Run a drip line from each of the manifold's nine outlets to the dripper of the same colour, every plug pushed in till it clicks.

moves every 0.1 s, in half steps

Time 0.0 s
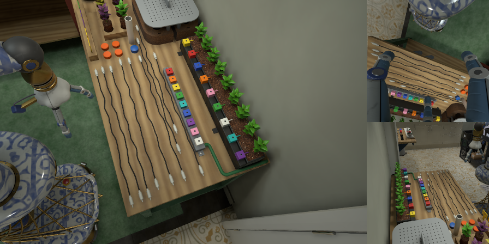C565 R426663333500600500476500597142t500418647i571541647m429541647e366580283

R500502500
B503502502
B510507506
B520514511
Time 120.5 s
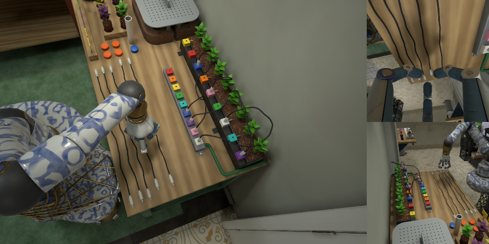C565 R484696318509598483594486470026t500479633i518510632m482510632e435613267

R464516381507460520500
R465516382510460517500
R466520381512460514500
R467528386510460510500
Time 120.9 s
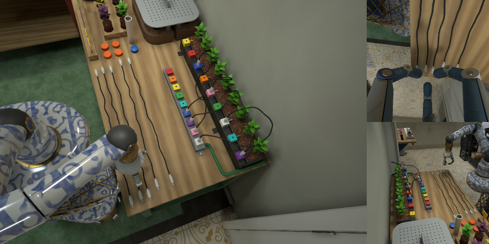C565 R477699295502600491600497496026t500479633i518510632m482510632e416624247

R469552400510460507500
R474578421508460506500e443572456
R486584452506464502500e470566470
R495576479504470501500e489548482
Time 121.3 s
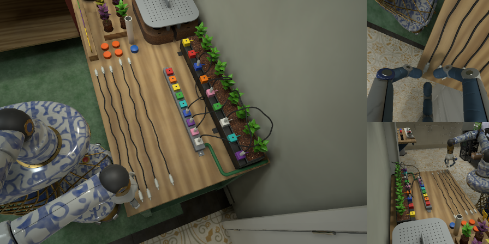C565 R472714278500600499596500528026t500479633i518510632m482510632e403639237

R498558496502478501500e500530490
R500540500500486500500e502518494
R500520500e500508497
R500508500500498500500
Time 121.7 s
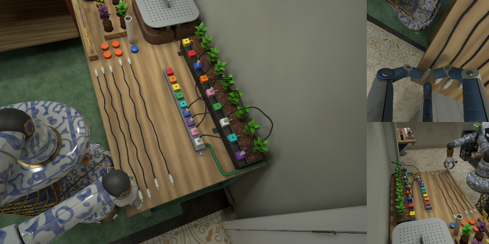C565 R471721277500600500593500536026t500479633i518510632m482510632e403644235

hold
R502502501
R502506501
R508520503
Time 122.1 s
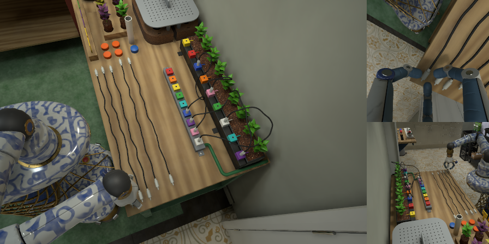C565 R472722277500600500593500536026t500479633i518510632m482510632e403645235

R514534505500502500500
R514538505
R506534505
R502528501
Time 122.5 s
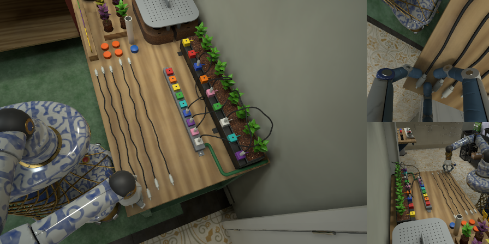C565 R474729278499600500593500536026t500479633i518510632m482510632e408648235

R500520500
R500512500
hold
Ri500500501m500501501
hold
Rt500502501i498499501m502500501
Rt500504501i496498501m504498501
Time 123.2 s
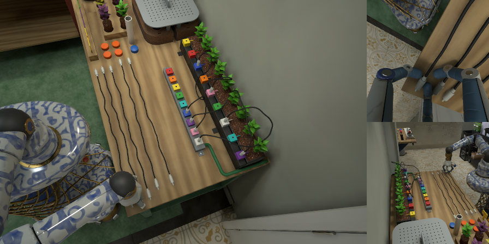C565 R474731278500600500593500536025t500480632i518510632m482510632e408649235

Rt500504500
Rt500504500i496498500m504498500
Rt500504500i496498500m504498500
Ri496498500m504498500
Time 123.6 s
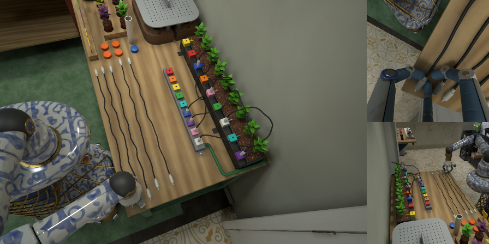C565 R474731278500600500593500536015t500484632i513508632m486508632e408649235

Rt500498500i496498500m499500500
Ri496498500
Ri496498500
Ri496498501
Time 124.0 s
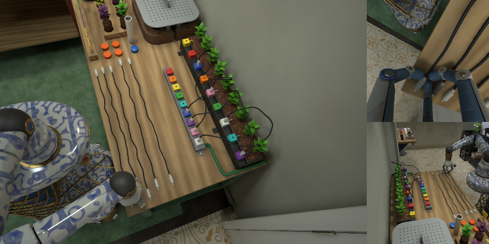C565 R474731279500600500593500536012t500483632i509505632m486508632e408649235

Ri497498501
Ri497498501
Ri496498501
Ri496498501
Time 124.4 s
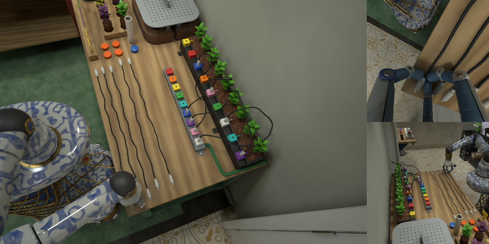C565 R474731279500600500593500536010t500483632i505503632m486508632e408649235

Ri496498501
Ri496497501
Rt500508496i492495492m509495494
Rt500516490i484490482m519490485
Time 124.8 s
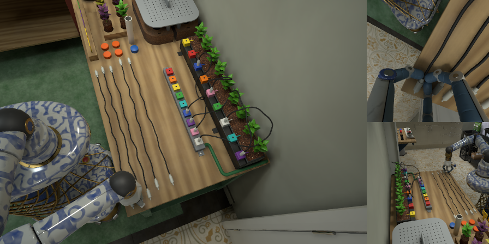C565 R474731279500600500593500536006t500483632i501501632m487507631e408649235

Rt500521485i479487472m524486477
R500494500t500518488i480487477m520489483
R500482500t500514491i483489483m515491487e493492500
R500466500t500510495i487491489m511494492e492484501
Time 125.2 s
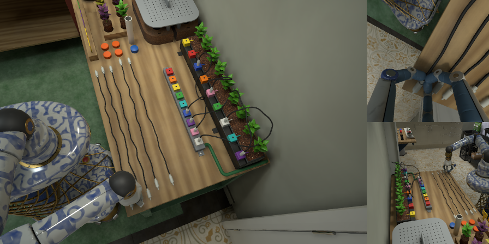C565 R474729278500600500593500536001t500487631i501502631m491505630e407648235

R500448500501502498500t500509495i488492490m509495493e486468505
R498428499502516497500i488492490e474456505
R500414500506530495500t500511494i487491488m511493491e464454505
R502404504509540492500t500513492i484490485m514492489e461454509
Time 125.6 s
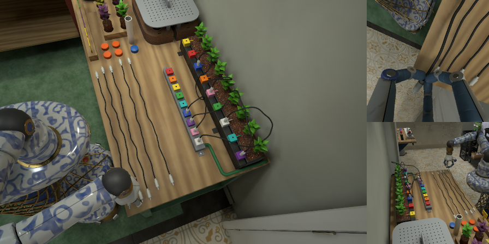C565 R474714278503600502597497525002t500486632i501502632m491505631e402641236

R505400514512546491500t500515490i482488482m516491486e466452512
R517412537514548491500t500516488i480487478m518489483e488456513
R532434561516546489500t500518486i478486475m520488480
R542462581516544489500t500520485i476485472m522487477
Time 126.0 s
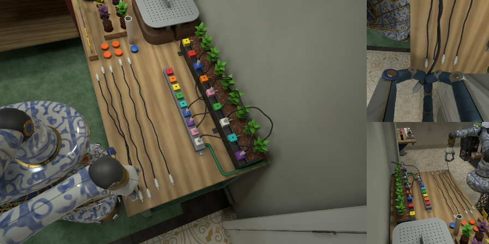C565 R478694286512599509599489490001t500487632i501502632m491505631e400631239

R544486592517542490500
R546500596518540489500
R547506597517538487500i476484472m522487477
R546506599518534486500
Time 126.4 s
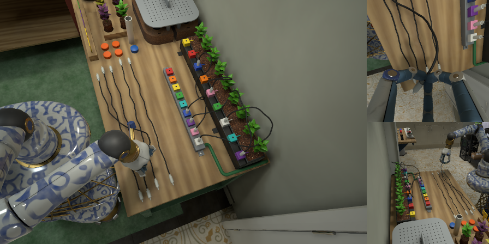C565 R488693307523596515590485459001t500488632i501503632m491505631e412625244

R548506600521532485500
R546508599521532485500i475484471
R546508599519530484500
R546506599521526481500
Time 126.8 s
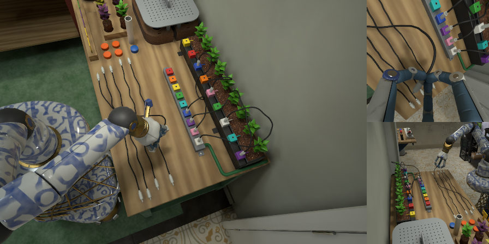C565 R497693326535591520577484439000t500488632i501502632m491505631e425619254

R546506599523524479500e555480550
R545506598523524479500t500520484e560488554
R546508599522522477500e562500554
R547510597523518475500m523486476e569520548
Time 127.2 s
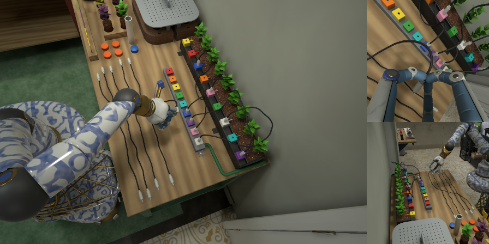C565 R508694350554580526560485422000t500488632i501503632m491505631e439617266

R547512597525516473500e576544541
R554520592526514472500e583572536
R557532584527512470500e582598533
R552540564528510466500e569616518
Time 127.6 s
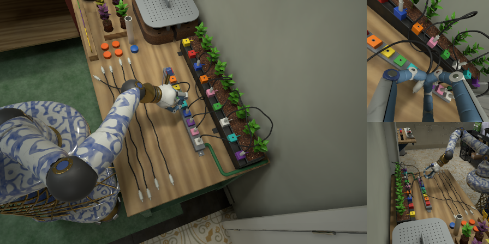C565 R520697370570563533549490414000t500488632i501502632m492505632e456632275

R544542545528506466500e550628507
R531538525525504469500e528614496
R519530514519502474500e513592492
R508518506512502484500e505552496
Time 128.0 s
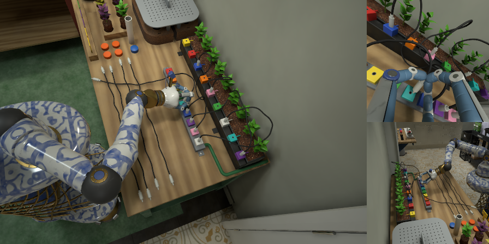C565 R528704377583540539545496411000t500488632i501502632m492505632e464655275

Re502516501
Rt500517487i478486476m520488481
Rt500513490i482488482m515491486
Rt500510494i486490488m511493491
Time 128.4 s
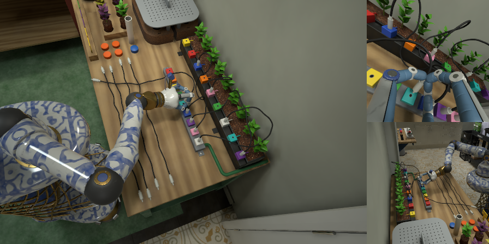C565 R528704377584537539544497410000t500488632i501502632m492505632e464658275

hold
R497506500498498499500
R497508500497498498500
R496510499
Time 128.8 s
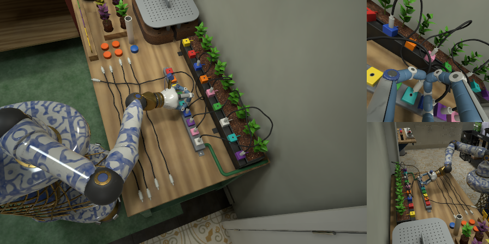C565 R528705377584537540544496411001t500487633i501503633m491505632e464658275

R496510499497500500500
R497510500
R499510502
R500512500
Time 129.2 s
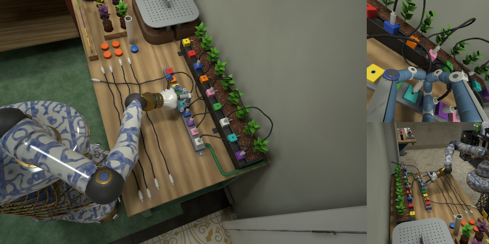C565 R527707377584538539545494411001t500487633i501502633m491505632e464659276

R498510499
R495506496
R489502494
R486502492
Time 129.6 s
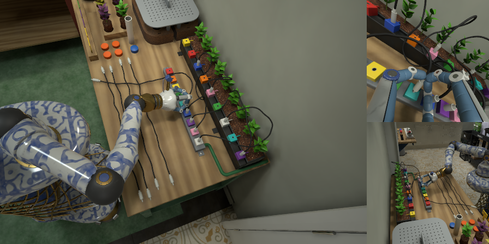C565 R526708377584538539544494411001t500487633i501502633m491505632e464659275

R485502494e494500491
R485504494t500512492i485489486m513492489
R488506493t500514490i483488482m515491486
R492508494t500516488i481487479m518490483
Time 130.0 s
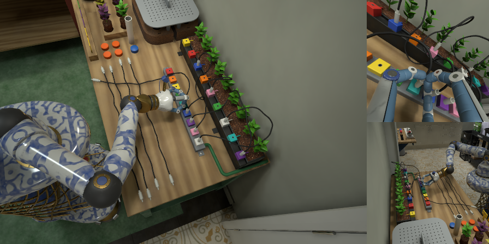C565 R523707375584537539545494411001t500487633i501502633m491505632e463660273

R497508498t500518487i479486476m520489481
Rt500518486i478485475m521488480
Rt500516488i480487479m518490483
Rt500513490i483488483m515491486
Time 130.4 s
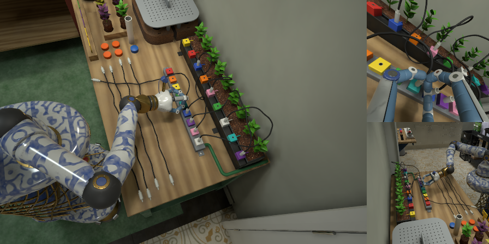C565 R523707375584537539544494411001t500488633i501502633m491505632e463660273

R500502500t500511493i486490487m512493490
R500498500t500508494i489492490m509495493
R501494498t500506496i492494494m505497496
R501492498i492493493m506496495
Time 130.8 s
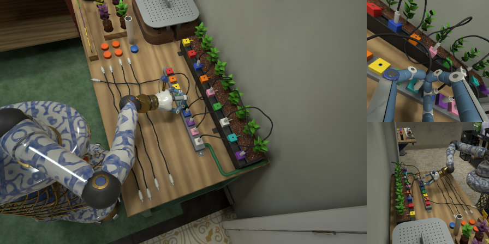C565 R523706375584538539544494411002t500487634i501503633m490505632e463659273

R500490500t500508495i491493492m507496494
R500490500m508495494
Rt500509494i490492491m509495494
Rt500510494i489492490m510495493
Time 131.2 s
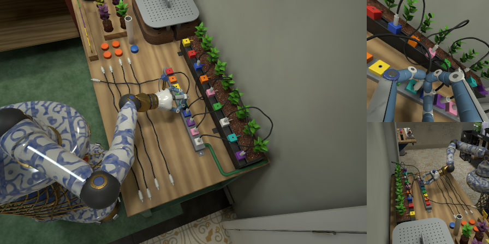C565 R523704375584538539544494411002t500487634i501502633m490505632e462657273

Rt500510493i488491489m510494492
Rt500511493m511494492
R502502501t500511492i487491488m512493491
R506504502503500500500i486490487m512493490
